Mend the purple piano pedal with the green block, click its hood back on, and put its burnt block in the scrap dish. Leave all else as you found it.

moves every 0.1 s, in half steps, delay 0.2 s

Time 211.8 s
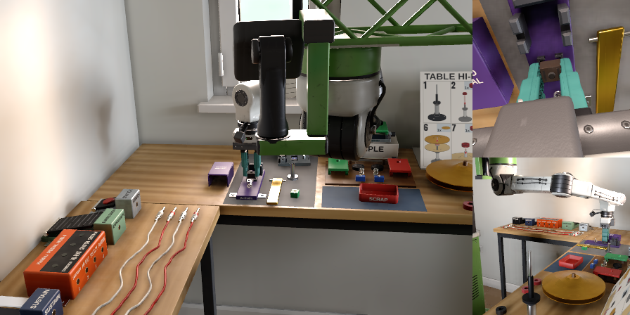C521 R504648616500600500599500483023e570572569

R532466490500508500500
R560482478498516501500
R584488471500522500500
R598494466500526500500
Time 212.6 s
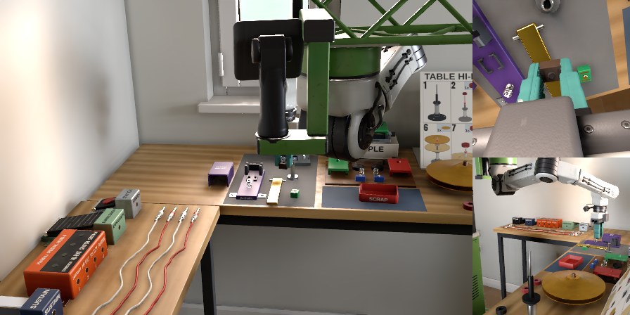C521 R529639606500600501592500461023e589555559

R604506464497526499500
R603506465500526500500
R601506464500526500500
R601508464500526500500
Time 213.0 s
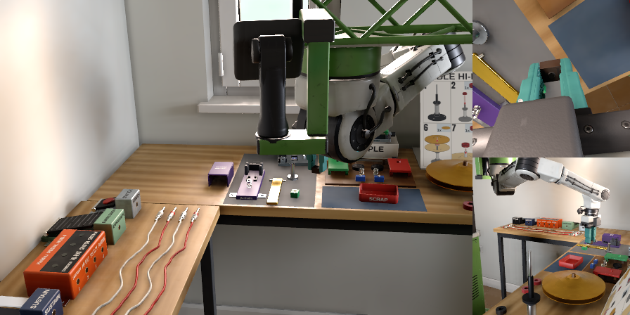C521 R552641598500600500583500444023e604553545

R603512465500528500500
R600512465499526498500e541488433
R592512468499524498500e531484442
R581512473500520500500e525490448
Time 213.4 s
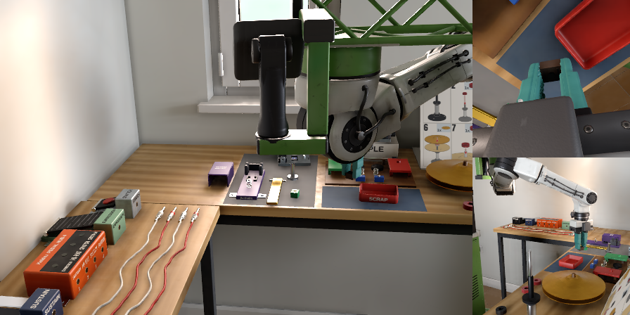C521 R574643590500600500570500428023e616552530

R566510479500516500500
R547508484500512500500
R523504491
hold
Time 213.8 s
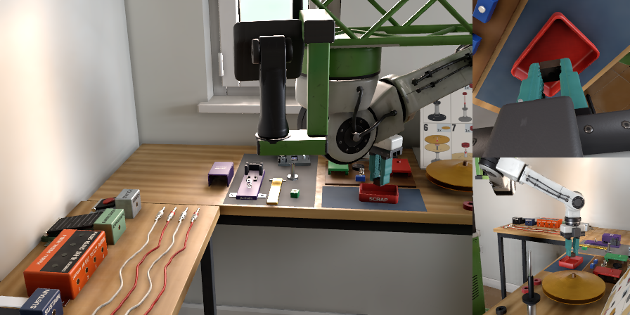C521 R590645585500600500559500419023e622550519

hold
hold
R486506500
R473516499
R477528499
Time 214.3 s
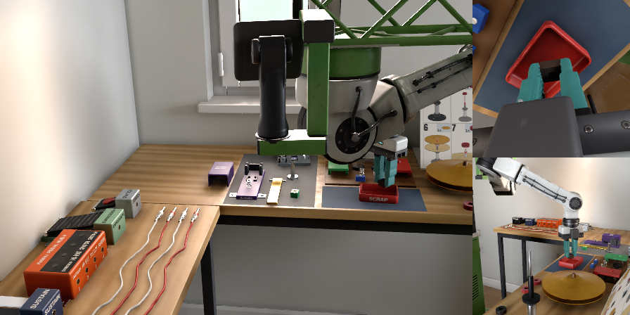C521 R591646584500600500558500419023e623550517

R493534500
R500528500
R500516500500500500510
hold
